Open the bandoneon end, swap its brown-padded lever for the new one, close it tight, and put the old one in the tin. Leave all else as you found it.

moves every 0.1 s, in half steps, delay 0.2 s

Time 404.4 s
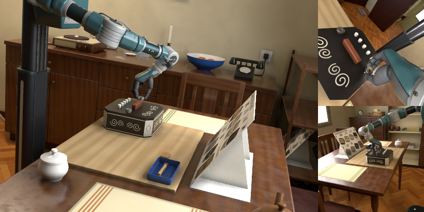C516 R490606651500600500403500477017t514531625i524563626m505561625r490543556l478542551e452536614

R498504501
R498506501
R498506501
hold
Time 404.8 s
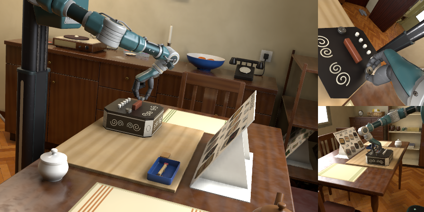C516 R491607651500600500403500477017t514531625i524563626m505561625r490543556l478542551e452536615

hold
hold
R497504503
R496508501500506500500
R496506501500534500500
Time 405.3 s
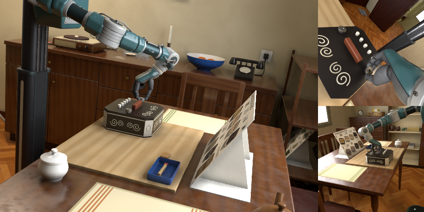C516 R491607651500600500403500477017t514531625i524563626m505561625r490543556l478542551e452537615

R498502501500566500500
R498500501500592500500e480516454
R498500501502610499500
R498502501502618499500
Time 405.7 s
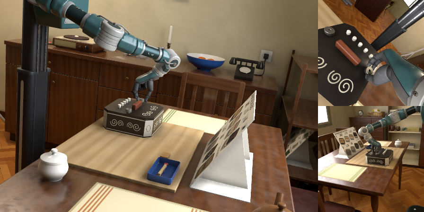C516 R491609651500600500400500510017t514531625i524563626m506561625r490543556l478542551e451539612

R497502500500620500500e438528408
R497502500500620500500
R498502501500620500500
R497500500500612497500t505518494i498488496m500494497e424518423
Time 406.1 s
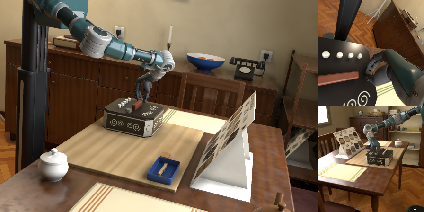C516 R491609650500600500444500583017t513531625i524563626m506561625r490543556l478542551e441544595

R497500500500604497500
R498502501502598499500
R497500503502592499500e438538476
R496500501499590498500
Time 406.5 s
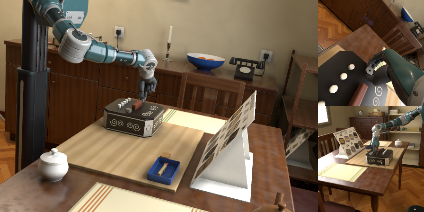C516 R491609650500600500521500598016t513531624i524563626m506562625r490543556l478542551e425548579

R496500501499590498500e453550506
R497500503499592498500
R497500503497596500500
R497502503497606500500
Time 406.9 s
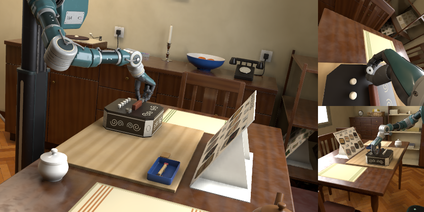C516 R491609650500600501578500563016t514531624i524563626m506562625r490543556l478542551e414556576

R497502503497618500500
R497500503497622500500
R497500503497616500500t502510497i498492497m500495498e520550611
R498500501496600501500t500502500i500499500m500499500
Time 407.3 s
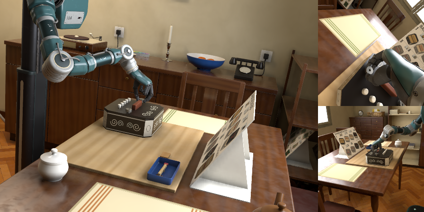C516 R491609650500600502599500488016t514531624i524563626m506562625r490543556l478542551e409571589

R497500503496574501500t500499500i500501500m500501500
R497500503496538501500t500499500i500502500m500502500
Rt500499500i500502500m500503500
Rt500498500i500502500m500503500
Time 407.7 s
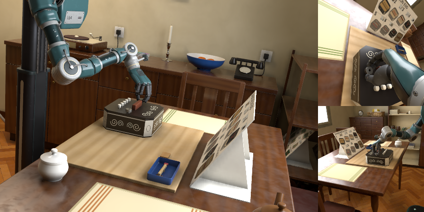C516 R490609650500600501572501430020t514529625i524565626m506563625r490543556l478542551e413579609

Rt500495500i500504500m500505500r500498502l500499502
Rt501496500r500499504
Rr500497505l501498505
Ri499500500r500499506l500499503
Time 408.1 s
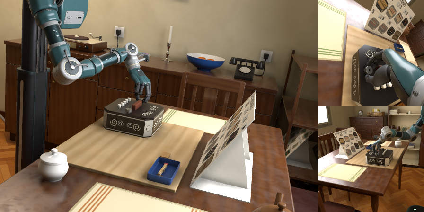C516 R490609650500600500571500429027t514526625i524569626m506567625r490542557l478541552e413579611

R498498501500488500500
R501498502500458500500r500501503l501499503
R503496500500426500500r500500502e485476421
R502496499500400500500r500500502l501499503
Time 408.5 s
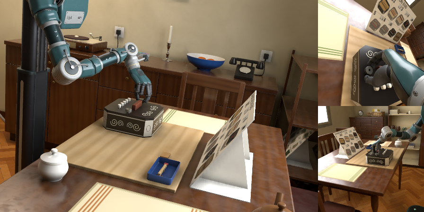C516 R490609650500600500576500435029t515525625i523569626m506569625r490540563l478540556e413579610

R500494500500386500500r500500502e485444389
R498494504501380502500
R500492506503382500500l500500501
R501492504503394500500
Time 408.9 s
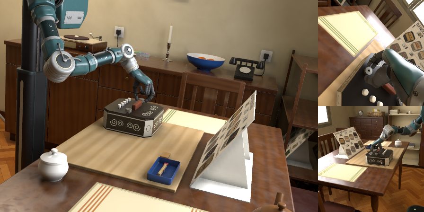C516 R491608650500600499600500504030t515525625i523569626m506569625r490540566l479539559e410572591

R500494503503404500500
R500496503503408500500
R500496503503410500500
R500496503503410500500
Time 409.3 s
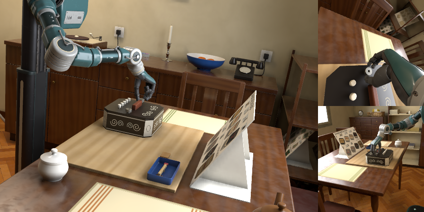C516 R491607650500600499569501572030t515525625i523569626m506569625r490540566l479539560e414557577

R500498503501404502500
R500500506500398500500
R498500507500390500500
R497502505501384502500e586468577
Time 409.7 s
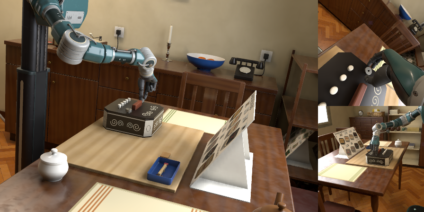C516 R491607650500600500507500600030t515525625i523569626m506569625r490540566l479539560e424549579

R495504504500380503500
R497504503498378501500t500502500i500497500
R497504503498378501500t500506500i500494500m501496501e561468597
R497502503498380501500i500494500
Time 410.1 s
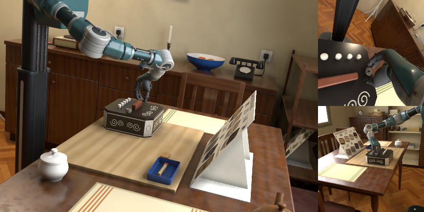C516 R491608651501600501429500571029t515525625i523569626m506569625r490540566l479539560e440544594

R496500501498392501500t500501500i500493500m500495500
R494500502497408500500i500493499m500494499
R497500500497440500500i500498499m500494499
R498500501497474500500m500495500
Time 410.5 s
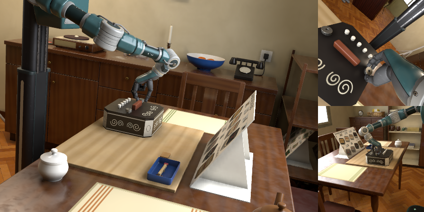C516 R490609651500600502400500496022t515527625i523563626m506564626r490540566l479539560e450539611

Rm500496500
R498498501498502501500t500504499m500500499
R498498501498524501500t501511497i499494498m500497498r500500499l500500499e502496499
R498500501500554500500t501516496i499492498m500495497r500500497l501500497
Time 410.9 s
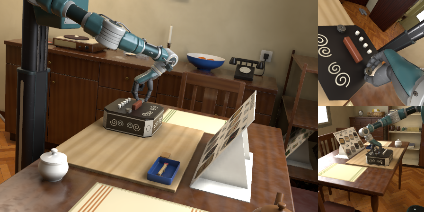C516 R490609651500600501403500477020t515526625i524563626m506559626r490540566l479539560e452538614

R500500500499586498500
R500500500500608500500i499492498m499494498r500500497l501501497
R500500500502618499500t503515495i499491497m499493497r500500497l501500497e456528420
R499500498502620499500t504517495i498490497m499492497r500500497
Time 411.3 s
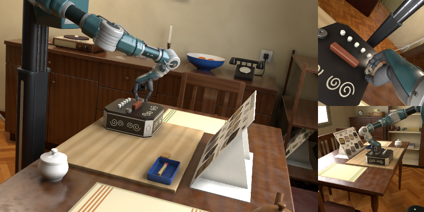C516 R491609651500600500403500524017t513529624i524562625m507559625r490540563l479539557e450539610

R499500498502620499500t505518495r500500497l500500498e433526405
R499500498500620500500r500500497l500500498
R499500498499616498500
R497500500500608497500r500501497l500501498
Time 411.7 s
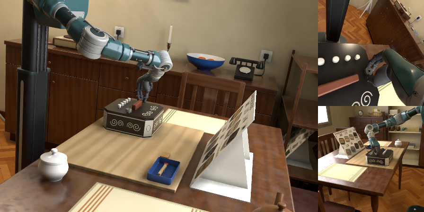C516 R491609651500600500457500590016t513529624i524562625m506559625r490540560l479539554e439545592

R497500500502600499500
R496500501502594499500e439528468
R496500501500592497500e442542484
R496500501499590498500i498488496r499501499l500501499
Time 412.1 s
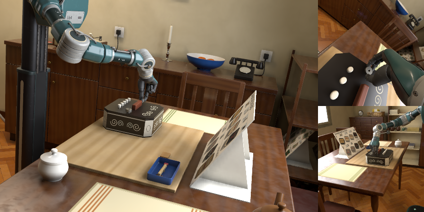C516 R491609650499600500533500595016t514530624i524562626m506559625r491541557l479540552e424548578

R497500503499588498500
R497500503499590498500
R495500504499602498500
R497500503499614498500
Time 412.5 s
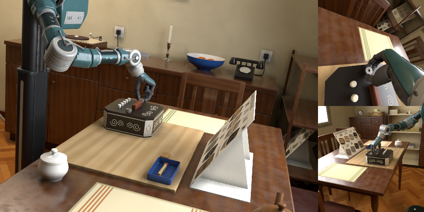C516 R491609650499600500584500554016t514530624i523562626m506559625r490542556l478541551e414557576

R497500503499620498500
R497500503497620500500t503514496i499491497m500494497r500501500l500501500
R497500503497606500500t501506499i500496499m500498499l500501500
R498500504497586500500t499500500i500501500m500501500r500499500l500499500e524524587
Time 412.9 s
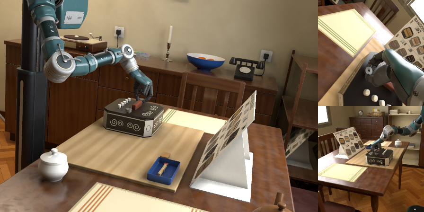C516 R491609649500600501597501475016t515530624i523562626m506559625r490542556l478541551e410572591

R498498504497552500500t500499500i500502500m500502500r500499500l500499500
R497500503497520500500t501499500i499503500m500502500
Rt502498500i500503500m500502500
R500498503498496501500t501496500i500506500m500506500r500500501l501500501
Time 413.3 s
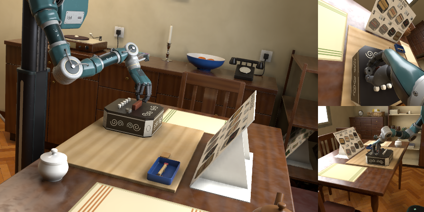C516 R491609650500600501571500430020t513527625i524563626m506561625r490541556l478541551e414578609

R500498503500470500500t501496500m500507501r500498503l501500503
R500498503500440500500t501498500i500503500r500499506l501499503
R498498501500410500500t501500500m501503500l500498505e481468409
R501494502500390500500r500500503l500499504
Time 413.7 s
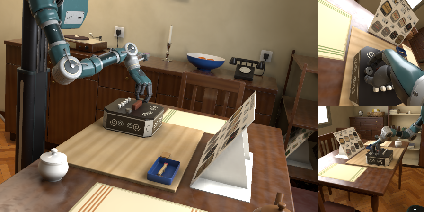C516 R491609650500600500581500441030t514524625i524569626m506567625r490540558l478541553e413578607

R500494503500380500500r500500502l500500503
R498492504500378500500m500501500r500500502l500500503e502424404
R500492503503388500500r500500502
R501492502503400500500r500500502
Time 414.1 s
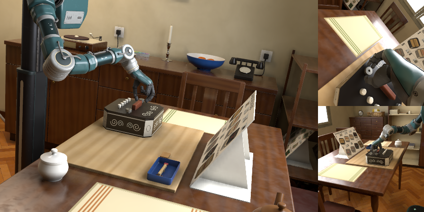C516 R491608650499600499599501517030t515524625i524569626m507569625r490540563l478540557e410569587

R500494503503408500500r500500502l501500501
R500494503503410500500
R500496503503410500500
R500496503502406499500
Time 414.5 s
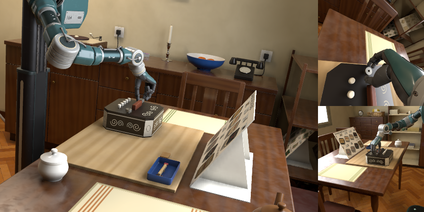C516 R491607650500600499562501579031t515524625i524569626m506569625r490540565l479539559e416554576

R500498506500400500500
R500500506501394502500
R498502504501386502500
R498502504501380502500e584472586
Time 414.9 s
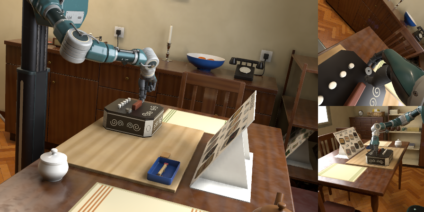C516 R491607650501600499495501600031t515524625i524569626m506569625r490540566l479539560e426548580

R497504505498378501500e582460593
R497504503498378501500t500505500i500495500m500496500
R496502501498378501500t500506500i500494500m500495500
R496500501497386500500t500506500i500494500m500495500e542472580
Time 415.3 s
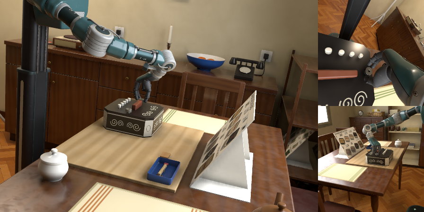C516 R491608651501600501420500560030t515524625i524569626m506569625r490540566l479539560e443543597

R496500501497402500500t500501500i500494500m500495500
R496500501497426500500i500494500m500495500
R497500503498462501500t499500499i500499499m500495500
Rm500495500
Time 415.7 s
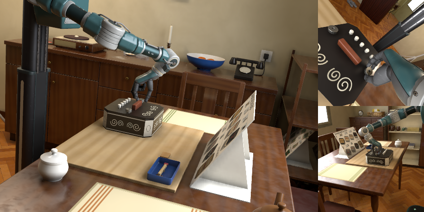C516 R490609651500600501401501487021t516527625i524563626m506563625r490540566l479539560e451538612

Rm500495500
Rt500505499i499496499m500499499
Rt501512498i499493499m500497498r500501498l500500498
R498498501499502498500t501516496i499491498m499495497r500500497
R498498501499526498500t501514496l501500497
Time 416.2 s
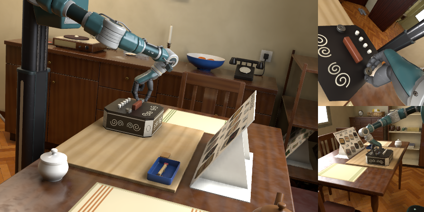C516 R490609651500600501403500477019t515527624i524562625m506559626r490540566l479539560e452537614

R498500501500558500500t501514496m499494497r500500497
R500500500500588500500r500500497l501501497e482514460
R500500500500608500500t503513497r500500497
R500500500500618500500t503515496i498491497m500494497r500500497l500500498
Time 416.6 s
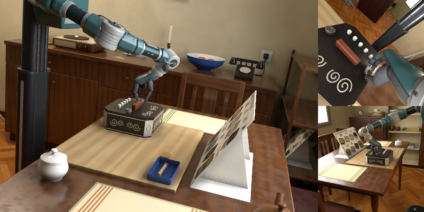C516 R490609651500600500400500506016t514529624i524561626m506558625r490540562l479539556e451538612

R500500500502620499500t504517495i498490497m500493497r500501497l500500498e443526407
R500500500500620497500t504519495i498489497m500492497l500500498
R499500498500620497500r500501498l500501498
R499500498502614499500l500501498e426516419
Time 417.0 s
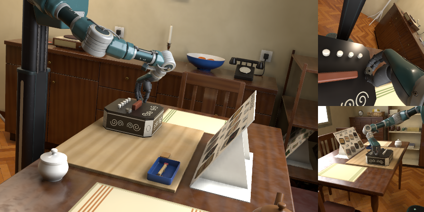C516 R491609651500600500440500580016t514529624i524561626m506559625r490540559l479540553e442543596

R497500500502606499500i498488496r499501498
R497500500502600499500
R496500501502594499500e440524467
R495500504500590497500t505518495i497488496m500491496r500502499l500501500e432562494
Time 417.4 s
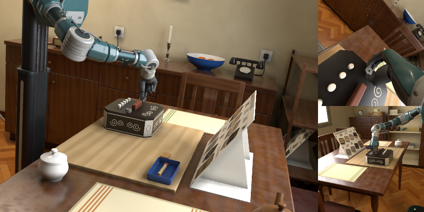C516 R491609650500600500517500598016t514530624i525561626m506559625r490541557l478541551e427546579

R497500503499592498500e430586520
R496500501499594498500
R496500501499598498500
R497500503499608498500
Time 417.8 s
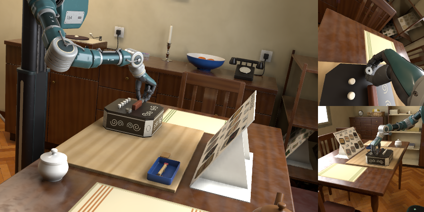C516 R491609650499600501576500565016t514529625i524561626m506559625r490543556l478542551e414557577

R495500504497618500500
R495500504497622500500t505518494
R495500504497616500500t503512496i498492497m500494497e522546604
R497500503497600500500t501503499i500498499m500499499
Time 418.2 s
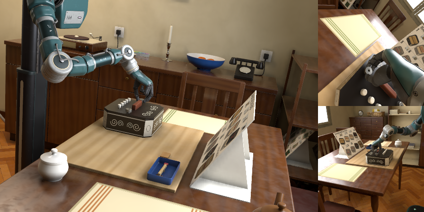C516 R491609649499600501599501490016t515529625i524562626m506559625r490543556l478542551e408572590

R498500504497576500500t499500500i500501500m500501500e526516575
R497498505497542500500t500499500i500502500m500502500
Rt501499500i500503500m500502500
Rt501498500i500503500m500502500
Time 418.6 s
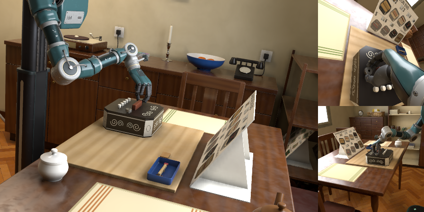C516 R491609649500600501573501431019t514527625i524563626m506560625r490543556l478542551e412579609

R498500501500490500500t501494500i500507500m500509500r500499502l500499501
R500498503500462500500t500496500m500509500r500496504l501498505
R501498502500430500500t500499500i499503500m500506500r500499505l500499503
R501496502500402500500r500499503l501499505e483464399
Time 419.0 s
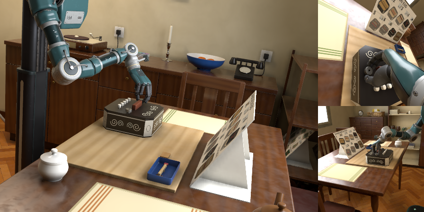C516 R491609650500600501575500434028t515524625i524568626m506566625r490543557l478541552e412580610

R500496503500386500500r500501504l501499504
R498494501500380500500
R498492504500382500500r500501503l500499502
R501490504503390500500r500500502l500500501
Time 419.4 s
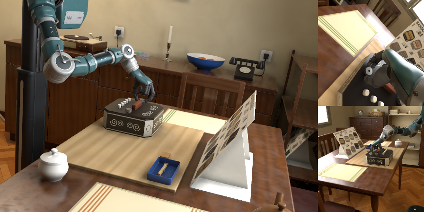C516 R491609650499600499600501502031t515524625i523570626m506570625r490541562l479539558e409573592

R501492504503398500500l500500501
R501494502503404500500r500499501
R500496503503408500500r500499501
R500496503503406500500
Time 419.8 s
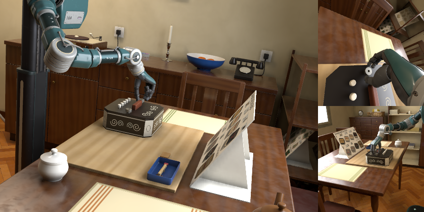C516 R491607650500600499569501573031t515524625i523570626m506570625r490541565l479539559e414558578

R498498504501400502500
R500500506501396502500r500500501
R498502507500390500500
R497502505500384500500
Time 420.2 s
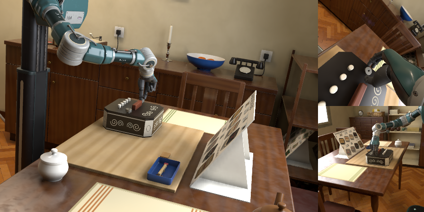C516 R491607650500600500505500600031t515524625i523570626m506570625r490540566l479539559e424551579

R495502504500380503500
R495502504500378503500t500502500i500497500m500499500
R497504503498378501500t500506500i500493500m500495500e566464596
R497502503497378500500
